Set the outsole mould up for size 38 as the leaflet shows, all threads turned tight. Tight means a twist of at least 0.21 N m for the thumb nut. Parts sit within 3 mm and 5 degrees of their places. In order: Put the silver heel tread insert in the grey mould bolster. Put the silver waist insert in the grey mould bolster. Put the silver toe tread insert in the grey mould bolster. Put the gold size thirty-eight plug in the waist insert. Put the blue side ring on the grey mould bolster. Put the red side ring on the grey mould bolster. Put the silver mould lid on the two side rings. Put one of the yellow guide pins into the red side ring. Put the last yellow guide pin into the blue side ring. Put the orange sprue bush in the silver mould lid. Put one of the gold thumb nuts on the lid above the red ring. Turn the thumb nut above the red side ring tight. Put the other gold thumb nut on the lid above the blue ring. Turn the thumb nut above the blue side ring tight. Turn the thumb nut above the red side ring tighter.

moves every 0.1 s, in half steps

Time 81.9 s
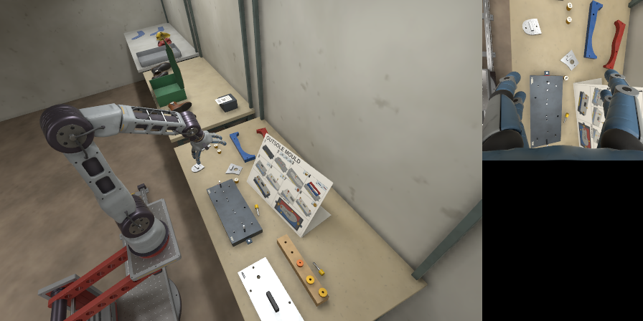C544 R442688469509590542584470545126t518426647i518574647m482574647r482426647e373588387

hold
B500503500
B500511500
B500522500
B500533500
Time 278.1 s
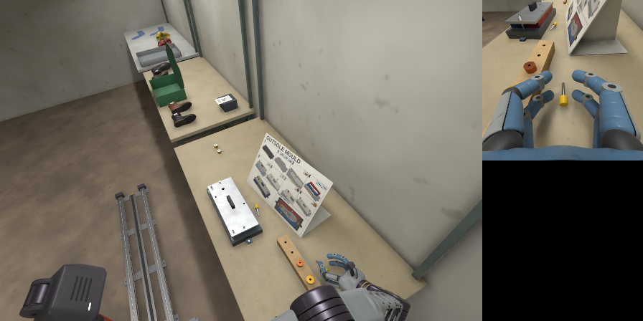C544 R556743353449544574583502556030t518477647i518523647m482523647r482477647e526648284

R500508502
R500518502
R500526500
R500530500
R500528500
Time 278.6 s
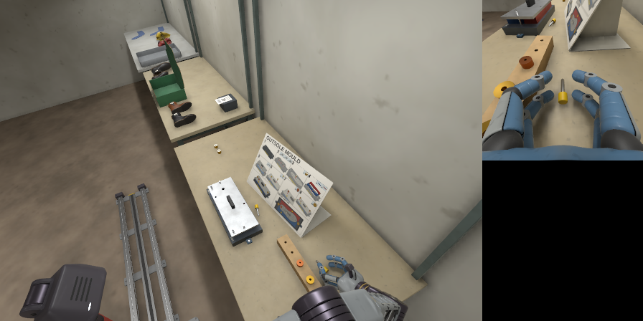C544 R556748353450544574583502555030t518477647i518523647m482523647r482477647e527651285

R500522500
R500512500
hold
hold
Rt500502500i500498500m500498500r500502500
Rt500506500i500494500m500494500r500506500
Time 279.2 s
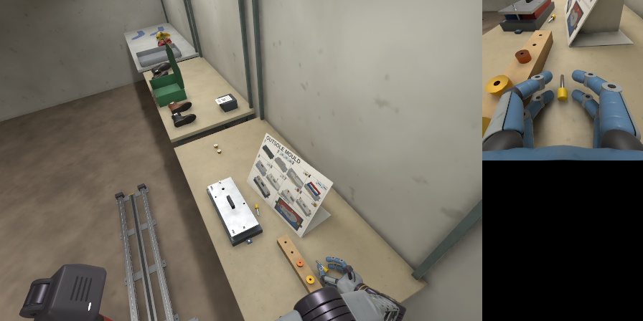C544 R556751353450544574583502555028t518478647i518522647m482523647r482478647e528653285

Rt500509500i500491500m500491500r500509500
Rt500505500i500495500r500506500
Rt500506500i500494500m500494500r500506500
Rt500501499i500498499m500498499r500502499
Rt500507497i500489496m500488495r500512495
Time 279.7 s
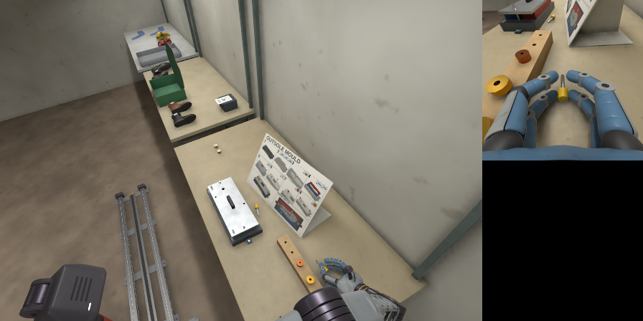C544 R556751353450544574583502555011t518487646i518513646m482516647r482485647e528653285

Rt500514493i500479490m500477489r500522489
Rt500520490i500472484m500468483r500531483
Rt500516491i500478486m500467481r500532482
Rt500509495i500487493m500476488r500524488
Rt500501499i500497498m500485494r500515494
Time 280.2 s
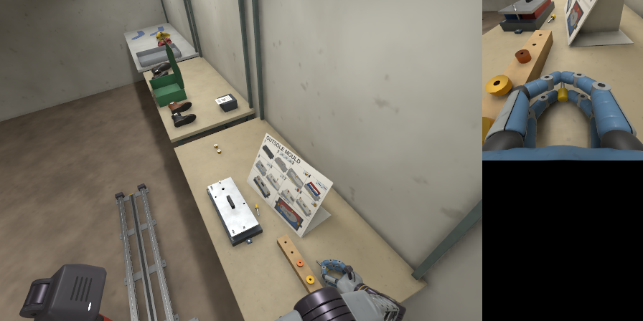C544 R556751353450544574583502555000t518493643i518504642m482514646r482486646e528653285

Rt500494502i500507503m500495499r500505499
Rt500494502i500508503m500496499r500504499
hold
Rt500506497i500492496m500484493r500517493
Rt500517491i500476486m500471484r500529484
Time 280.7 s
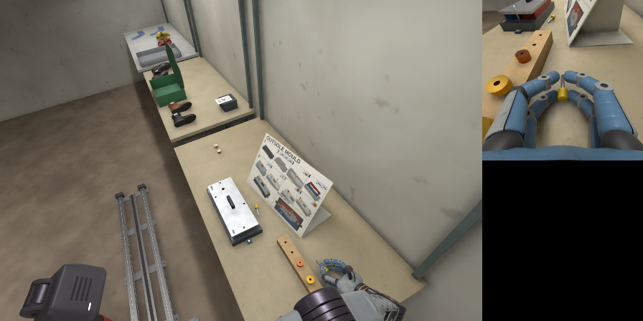C544 R556751353450544574583502555000t518491643i518506643m482514646r482486646e528653285

Rt500523487i500468479m500462475r500538475
Rt500516491i500478486m500465479r500535479
Rt500509495i500487493m500474487r500526487
Rt500502499i500497498m500483493r500517493
Rt500495502i500506503m500493498r500507498
Rt500493502i500510504m500497499r500503499
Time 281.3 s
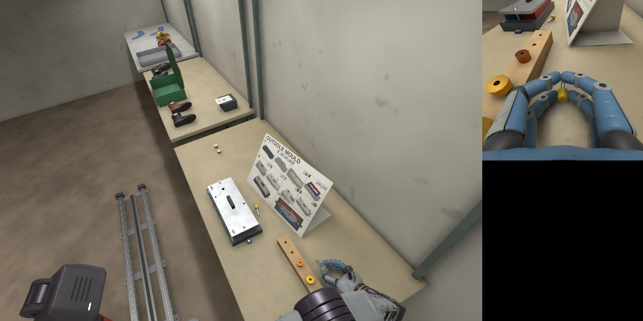C544 R556751353450544574583502555000t518490644i518506643m482514646r482486646e528653285

Rt500494502i500508503m500496499
Rt500507497i500491495m500481492r500519492
Rt500521489i500472483m500466480r500534480
Rt500527483i500463473m500457469r500544469
Rt500519488i500473481m500460473r500540473
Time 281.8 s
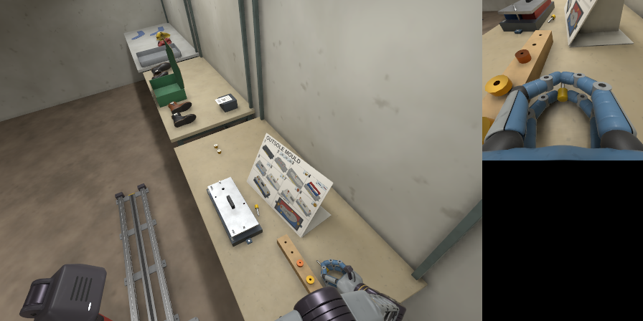C544 R556751353450544574583502555000t518494642i518503640m482513645r482487646e528653285

Rt500513493i500482489m500468482r500533481
Rt500506496i500491495m500476488r500525488
Rt500499500i500500501m500485494r500516494
Rt500492502i500510504m500495498r500506498
Rt500492503i500511505m500497500r500504499
Rt500499500i500501500m500489496r500512495
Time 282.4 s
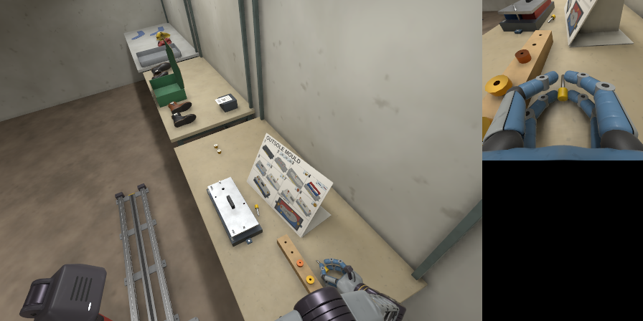C544 R556751353450544574583502555010t518486644i518512645m482515646r482485647e528653285

Rt500516492i500479488m500471485r500529484
Rt500528483i500463473m500457470r500543470
Rt500523486i500469477m500457469r500543469
Rt500516491i500479486m500463477r500537477
Rt500509496i500487493m500471485r500529485
Rt500503499i500496498m500480491r500520491
Rt500496502i500505503m500489496r500511496
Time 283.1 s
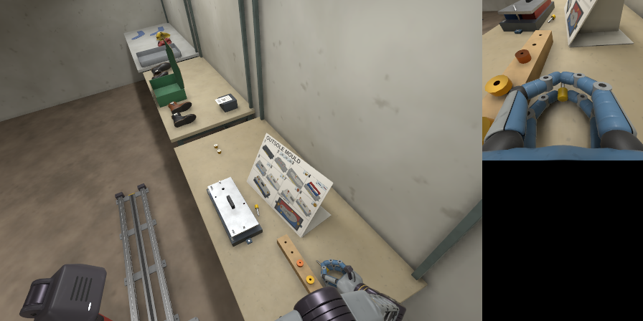C544 R556751353450544574583502555000t518492642i518503640m482513646r482487646e528653285

Rt500491503i500512505m500497499r500503499
hold
Rt500507497i500491495m500480491r500521491
Rt500523488i500469481m500464478r500537478
Rt500528483i500463473m500457469r500544469
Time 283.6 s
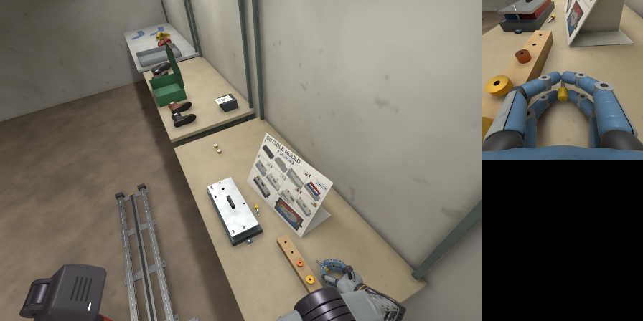C544 R556751353450544574583502555000t518493642i518504640m482514646r482487646e528653285

Rt500519488i500475482m500460473r500540472
Rt500512493i500483490m500467481r500533481
Rt500505497i500492496m500475488r500524488
Rt500499500i500501501m500484494r500515493
Rt500492503i500510505m500494499r500506498
Rt500491503i500512505m500497499r500503499
